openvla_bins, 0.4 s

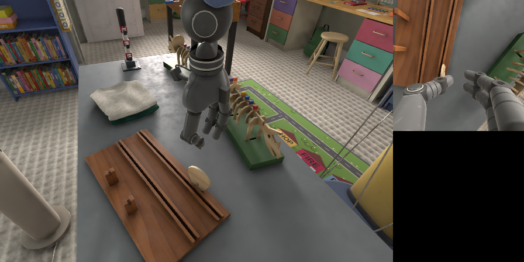R 22 10 506, 3 69 72, 63 -57 52, 22, tips 0 -23 176, 15 21 178, -15 21 178. Camera 500, 2 -74 -67

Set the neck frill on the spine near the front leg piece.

117 167 117 128 129 130 36 128 128 128 128 128 128 128 128 128
